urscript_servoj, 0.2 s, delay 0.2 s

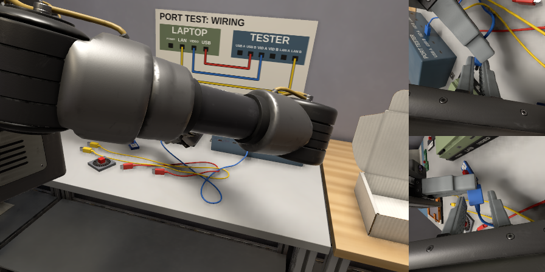R joints 71 32 -91 101 -28 0 127, 536 5 91, 14 82 -56, 43 -56 -71, 34. L joints 91 28 -115 108 -21 -17 13, 557 28 95, 35 -62 -70, -43 57 -71, 10. Torso joints 766. Base. Camera -65 -561 476, 75 52 -42, 59 -81 6
servoj([1.2412, 0.5547, -1.5889, 1.7541, -0.4852, 0.0000, 2.2176]) # right
rq_move(177) # right
servoj([1.5812, 0.4956, -2.0036, 1.8860, -0.3719, -0.3005, 0.2249]) # left
rq_move(232) # left
set_torso([0.766])
set_base([0.000, 0.000, 0.0000])

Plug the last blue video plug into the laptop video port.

servoj([1.2409, 0.5545, -1.5889, 1.7526, -0.4852, 0.0014, 2.2167]) # right
rq_move(255) # right
rq_move(255) # left
set_base([0.000, 0.000, -0.0005])
